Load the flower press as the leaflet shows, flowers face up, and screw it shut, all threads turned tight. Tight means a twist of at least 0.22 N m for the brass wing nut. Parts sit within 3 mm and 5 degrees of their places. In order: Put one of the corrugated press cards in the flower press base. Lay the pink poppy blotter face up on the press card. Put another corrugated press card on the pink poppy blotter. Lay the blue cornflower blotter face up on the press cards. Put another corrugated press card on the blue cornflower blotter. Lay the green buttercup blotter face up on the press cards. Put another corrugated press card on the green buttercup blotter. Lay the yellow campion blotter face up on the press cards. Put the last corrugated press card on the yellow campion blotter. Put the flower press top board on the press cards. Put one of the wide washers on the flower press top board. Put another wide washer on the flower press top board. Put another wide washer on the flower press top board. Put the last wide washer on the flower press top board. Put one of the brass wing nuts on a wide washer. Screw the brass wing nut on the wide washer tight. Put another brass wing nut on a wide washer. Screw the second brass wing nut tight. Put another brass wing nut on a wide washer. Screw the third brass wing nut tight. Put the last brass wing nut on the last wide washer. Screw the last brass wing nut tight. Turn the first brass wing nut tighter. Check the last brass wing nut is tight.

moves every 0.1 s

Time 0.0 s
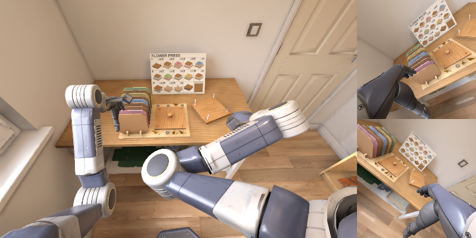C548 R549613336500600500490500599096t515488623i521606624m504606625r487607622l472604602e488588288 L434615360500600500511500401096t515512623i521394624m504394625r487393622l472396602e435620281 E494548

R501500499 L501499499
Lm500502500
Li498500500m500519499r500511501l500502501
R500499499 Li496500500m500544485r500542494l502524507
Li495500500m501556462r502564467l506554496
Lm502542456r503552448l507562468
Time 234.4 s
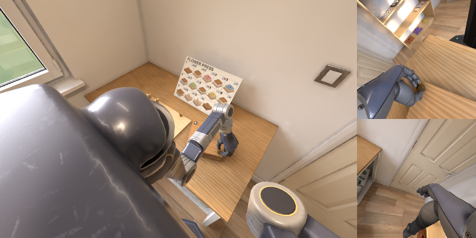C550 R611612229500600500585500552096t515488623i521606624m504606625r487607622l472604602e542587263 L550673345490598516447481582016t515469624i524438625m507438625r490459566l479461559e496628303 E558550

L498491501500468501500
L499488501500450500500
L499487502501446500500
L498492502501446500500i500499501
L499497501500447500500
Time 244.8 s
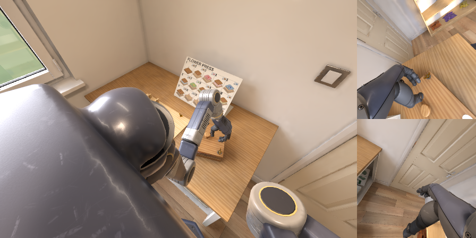C550 R611612229500600500585500552096t515488623i521606624m504606625r487607622l472604602e542587263 L542656357487599509410484540025t515473624i524433625m507433625r490459566l478461559e496628303 E558550

L466490548500470496500
L464496551500472496500
L464501551501473497500
L465505550501474497500
L465508550501474497500
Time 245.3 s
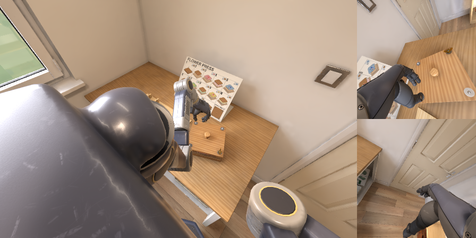C550 R611612229500600500585500552096t515488623i521606624m504606625r487607622l472604602e542587263 L523656386491600502401491488025t515473624i524433625m507433625r490459566l478461559e496626311 E558550

L465512549501474497500
L466516548501474497500
L467520547502473497500
L469524545502472497500
L473527539501472497500
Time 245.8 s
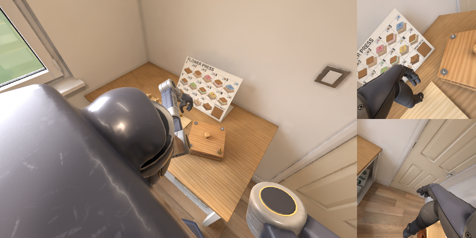C550 R611612229500600500585500552096t515488623i521606624m504606625r487607622l472604602e542587263 L505667412497600499420497440025t515473624i524433625m507433625r490459566l478461559e493620323 E558550

L478527531501473497500
L485523520502479498500
L492517511502486499500
L497509504501492500500
Le504499501
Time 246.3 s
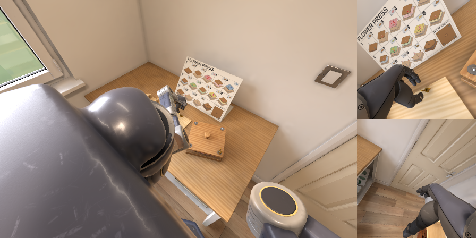C550 R611612229500600500585500552096t515488623i521606624m504606625r487607622l472604602e542587263 L499677421500600500441500419025t515473624i524433625m507433625r490459566l478461559e492618326 E558550

hold
hold
hold
hold
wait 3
L501504499500507500500t500498500
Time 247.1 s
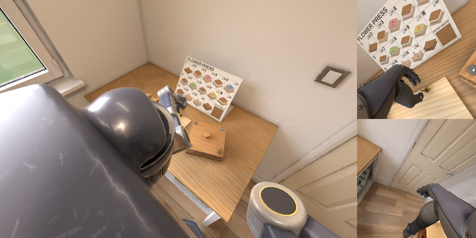C550 R611612229500600500585500552096t515488623i521606624m504606625r487607622l472604602e542587263 L500677421500600500441500419025t515473624i524433625m507433625r490459566l478461559e493618326 E558550

L502511499500513500500t501493499i500502500m500502500r500500498l501500499
L501514500501514500500t500498500i500501500m499500500r500501500l501500500
L501516500500512500500t500495499i500503500m500503500r500500499l501500499
L501514499500508500500t500503500i500501500m500501500r500500501l500500501
L500513498
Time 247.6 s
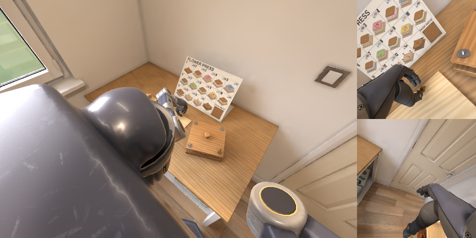C550 R611612229500600500585500552096t515488623i521606624m504606625r487607622l472604602e542587263 L501686421500600500425500434019t515469624i524435625m506435625r490460565l479461559e489614333 E558550

L500512498501501500500t500503501i500499500
L500511499
L500506499
hold
L500500498
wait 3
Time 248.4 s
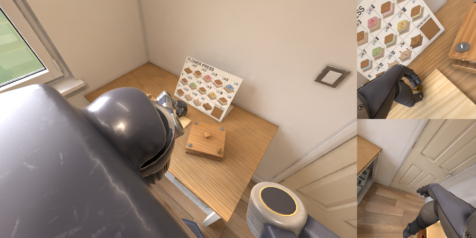C550 R611612229500600500585500552096t515488623i521606624m504606625r487607622l472604602e542587263 L501690422500600501424500435022t515472624i524435625m506435625r490460566l479461560e487612335 E558550

Lt500495500i500503500m500503500
L500499498i500504500m500504500
Lt500494500i500504500m500504500
Lt500495500i500504500m500504500
Lt500495500i500504500m500504500
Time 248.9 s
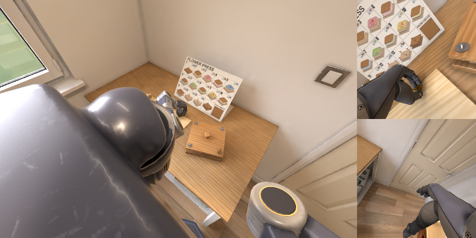C550 R611612229500600500585500552096t515488623i521606624m504606625r487607622l472604602e542587263 L501690421500600500424500435012t515466625i524440625m506440625r490460566l479461560e487612335 E558550

Lt500494499i500504500m500504500
Lt500499499i500505500m500499500
Li500503500m500499500
Lt500494498i499501499m500503499
Lt501489498i499502499m500505499r500500497l500500497
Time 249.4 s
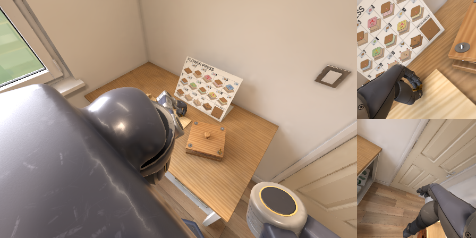C550 R611612229500600500585500552096t515488623i521606624m504606625r487607622l472604602e542587263 L501690421500600500424500435009t515465624i524442625m507441625r490460566l479461560e487613335 E558550

Lt501493499i499500499m500503499
Lt501493498i500502499
Lm499504498r500500497l501499498
Li500503499l501499498
Li499503499r500500497l500499498
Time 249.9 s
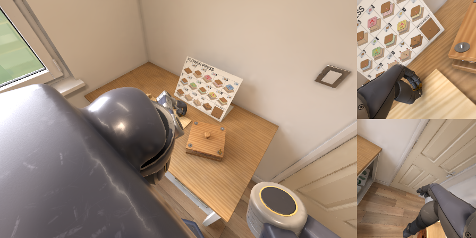C550 R611612229500600500585500552096t515488623i521606624m504606625r487607622l472604602e542587263 L501690421500600500424500435008t515464624i524442625m506441625r491460561l479460555e487613335 E558550

L500498499l500500498
L500491499r499499498l500500498
L500482499t500493498l500499498
L500471498500499500500r500499498
L500463497500496500500i500504499r500499498
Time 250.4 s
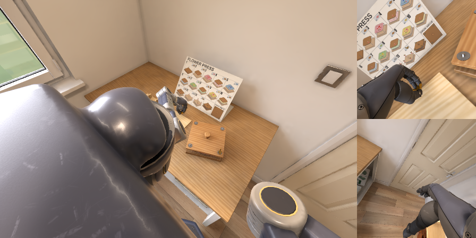C550 R611612229500600500585500552096t515488623i521606624m504606625r487607622l472604602e542587263 L501681421500600501425500434007t516464624i523442625m506441625r490459558l478459553e489614332 E558550

L503461494500485500500m500505498
L506462492500474500500t500492498i499504499r500499499l500500499
L508466488500468499500r500499499
L510470486500466499500
L512474484500466500500r500499499e519508473
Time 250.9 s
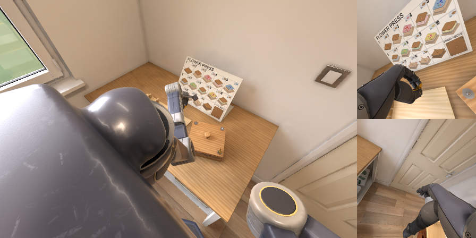C550 R611612229500600500585500552096t515488623i521606624m504606625r487607622l472604602e542587263 L505662416500600501469501405007t515464624i523442625m506441625r490457557l478459552e498623317 E558550

L513477483500466500500
L514481481500466500500
L514485480499466500500
L515489480499466500500
L515492480500466500500
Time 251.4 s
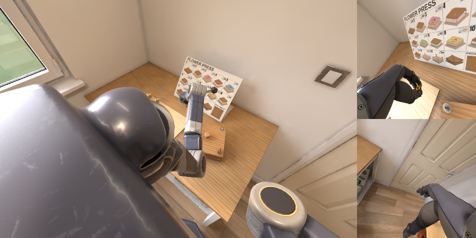C550 R611612229500600500585500552096t515488623i521606624m504606625r487607622l472604602e542587263 L512655406500600500526500404007t515464624i523442625m506441625r490457556l478459552e506624306 E558550

L515496481500466500500
L515501481499466500500
L514506482499466500500
L512510484500466501500t499492498l500499499
L509514487500468501500
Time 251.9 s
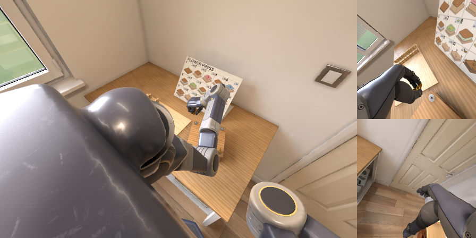C550 R611612229500600500585500552096t515488623i521606624m504606625r487607622l472604602e542587263 L520657396499600501583501444007t515464625i523442625m506441625r490457556l478458551e516619306 E558550

L507516490500471500500
L505514493500477499500
L503510495500485499500
L501505496500492500500
hold
